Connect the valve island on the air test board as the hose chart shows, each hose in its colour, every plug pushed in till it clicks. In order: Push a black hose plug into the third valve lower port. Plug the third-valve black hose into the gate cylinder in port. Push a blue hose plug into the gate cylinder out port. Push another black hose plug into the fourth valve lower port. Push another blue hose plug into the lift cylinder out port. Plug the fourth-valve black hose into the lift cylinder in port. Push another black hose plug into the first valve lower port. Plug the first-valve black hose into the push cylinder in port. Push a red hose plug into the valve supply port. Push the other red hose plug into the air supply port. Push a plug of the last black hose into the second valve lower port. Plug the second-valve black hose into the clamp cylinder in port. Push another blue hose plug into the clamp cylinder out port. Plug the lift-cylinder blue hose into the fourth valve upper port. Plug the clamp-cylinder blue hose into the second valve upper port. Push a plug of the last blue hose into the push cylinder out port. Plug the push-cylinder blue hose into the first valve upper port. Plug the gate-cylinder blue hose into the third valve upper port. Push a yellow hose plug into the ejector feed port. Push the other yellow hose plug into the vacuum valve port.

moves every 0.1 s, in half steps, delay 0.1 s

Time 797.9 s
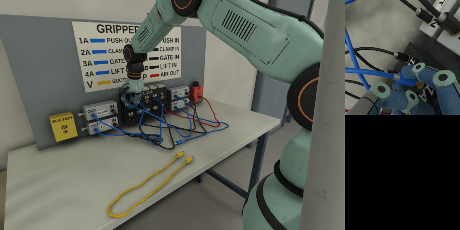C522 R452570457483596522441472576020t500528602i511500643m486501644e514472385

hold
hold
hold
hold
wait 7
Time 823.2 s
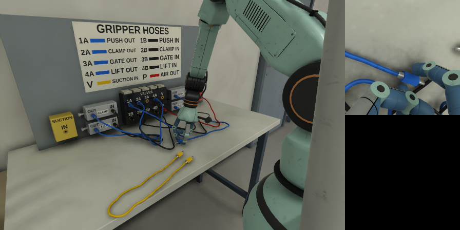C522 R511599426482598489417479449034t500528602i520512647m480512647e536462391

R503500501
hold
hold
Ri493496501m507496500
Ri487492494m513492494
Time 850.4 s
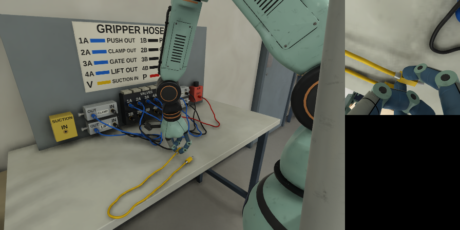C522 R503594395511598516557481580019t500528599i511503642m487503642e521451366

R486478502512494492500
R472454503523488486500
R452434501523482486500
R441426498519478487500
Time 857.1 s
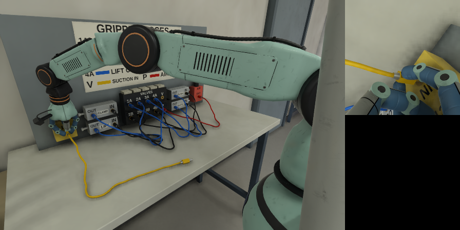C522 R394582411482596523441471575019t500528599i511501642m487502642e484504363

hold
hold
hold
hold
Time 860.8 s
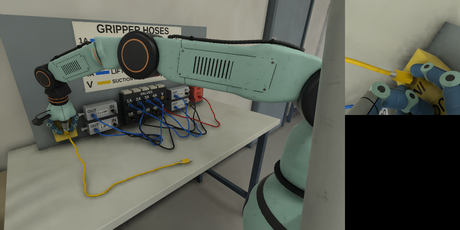C522 R392582413480594526441467574032t500528605i518511647m479511647e483507362

R516506484511500509500t500500497i504499498m500500499
R522504476514500512500t500501499i504497498
R519504481511500509500i501497499
R510502491m501501500
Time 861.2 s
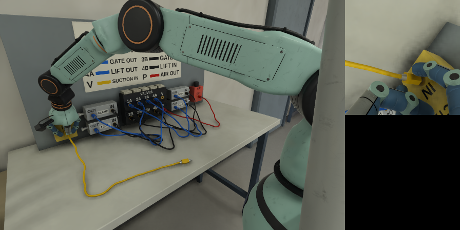C522 R396583410473590534443457570034t500528602i521511646m480511646e486492360

Ri499501501m501501501
R498500501500500500500
hold
Ri497499500m503498500
Ri494497501m506496501
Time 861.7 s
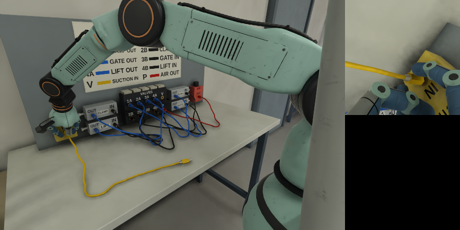C522 R396583409473590535444456570034t500529602i521512647m480512647e486489359

Ri494496501m506496501
Ri494496501m506496501
Ri492495499m508495499
Ri491495499m509495498
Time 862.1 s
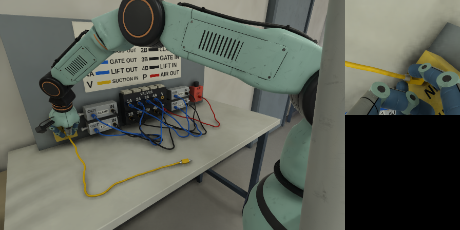C522 R396583409473590535444456570026t500529603i515509648m485508648e486489359

Ri490495498m511495497
Ri490496497m509498497
Ri494501498m506500498
Ri496503499
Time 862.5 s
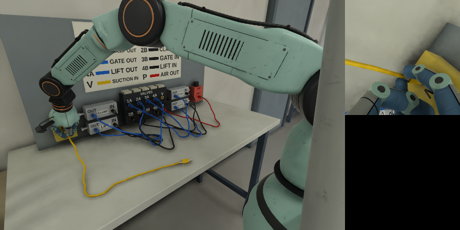C522 R396583409473590535444456570017t500529602i511503648m490504648e486489359

Rt500500499
Rm505500498
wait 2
R499500503
R497500505501500502500
R492498509
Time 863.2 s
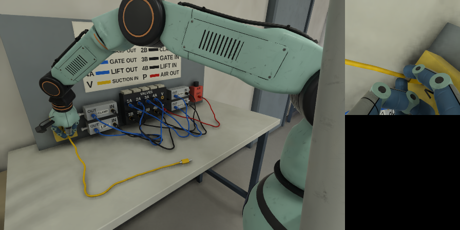C522 R396583409473590535444456570018t500529602i511503648m490504648e486489359

R489496512501500502500
R488496514
R487496517t500499498
R487496519i497508501m504506500
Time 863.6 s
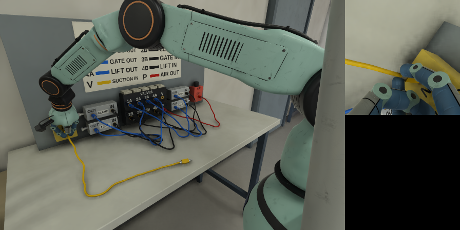C522 R395582410472589535444455570017t500529601i511498647m490498646e486490360

R488496521i497510502
R489500518i498512502m503510501
R489504516t500500501i496512502m505509501
R487506513t500500502
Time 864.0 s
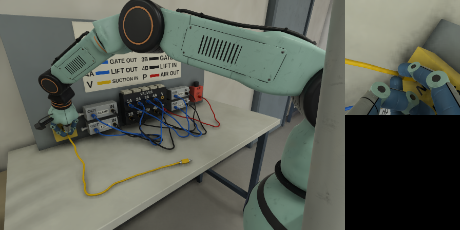C522 R394582412472589535444455570017t500528600i511496646m491496645e486493360

R489502510
hold
R491500511
R491498511
hold
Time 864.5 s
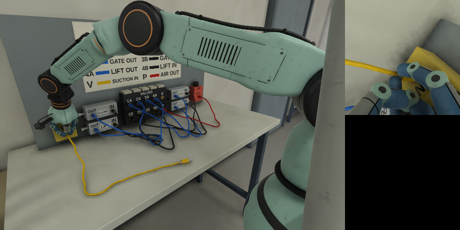C522 R393582412472590535444455570018t500528602i510494645m490494645e485494360

hold
R502504499
R510506491
R514508485
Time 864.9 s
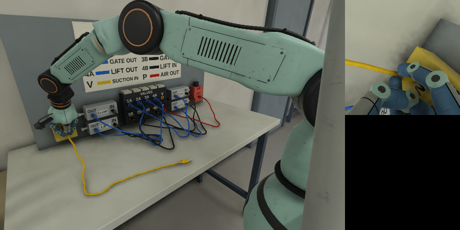C522 R394581412472589535444455570017t500528601i511496646m490496645e486492360

R514508485i495505500m506503499
R509506489t500501501i494500498m506497497
R504504494t500501500i494495496m505494496
Rt500500498
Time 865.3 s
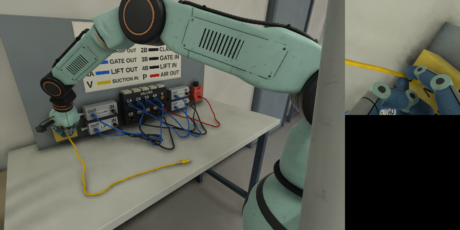C522 R396583409471589535444454569018t500528602i511508649m492505648e487488359

Rt500499497i494494496m507494496
Ri507505501m494504500
Ri506505500
hold
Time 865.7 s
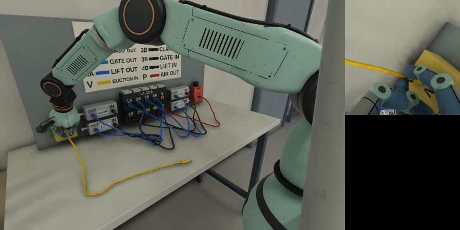C522 R396583409471589535444455570019t500528599i512507648m490506647e487488359

Rt500500501i506504500m493504500
Ri504502499m493504500
Rt500501502m495503500
Rt500501502
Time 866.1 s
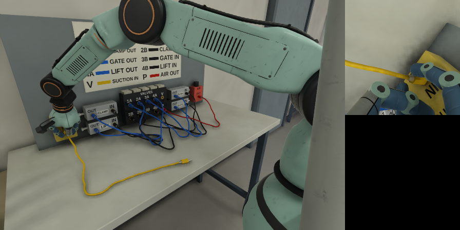C522 R396583409472589535444455570030t500528600i518511648m482510647e487488359

hold
Rt500500501
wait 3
R520476491498504501500i501500499
R544450479494508500500
